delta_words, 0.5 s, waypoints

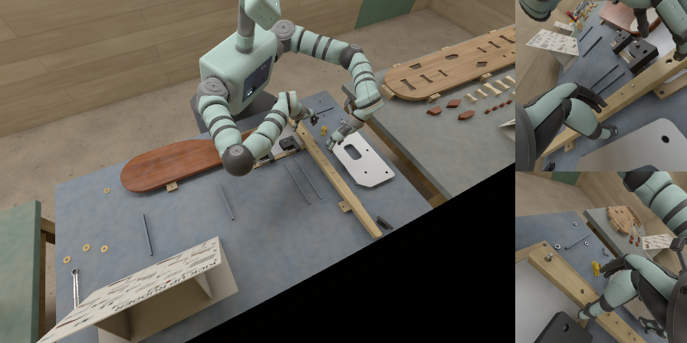R 172 753 676, 1 100 1, 90 -2 43, 72, tips 13 -3 105, 17 82 106, 3 81 106. L 282 757 570, 5 100 3, 81 -6 59, 37, tips 13 -14 105, 18 -64 106, 3 -63 106. Base. Camera 845, -2 85 52, 100 3 0

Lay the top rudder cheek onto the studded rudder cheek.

R right 60 up 2 near 99 tipaway 1 tipright 2 open 5t500497500i500502500m500503500 L right 77 down 2 away 84 tipaway 6 ccw 24 tipright 5 close 23t500489500i500512499m500511499 B500500500
